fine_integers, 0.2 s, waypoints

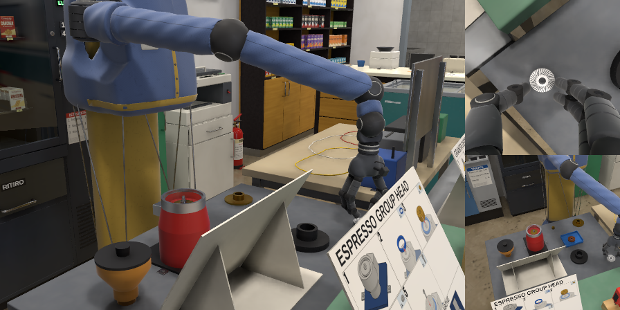R 947 149 52, -1 0 -100, -44 -90 0, 44, tips 0 -34 176, 15 32 178, -15 32 178. Base. Camera 1568 -1038 588, -68 68 -28, 71 71 0
94745,14906,5155,30612,-7013,-88,4386,0,-3420,17613,1517,3198,17796,-1517,3234,17781,0,0,0

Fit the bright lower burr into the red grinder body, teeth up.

95153,14881,3926,30611,-7009,-93,3926,0,-3020,17512,1517,2798,17696,-1517,2934,17681,3,-1,-3
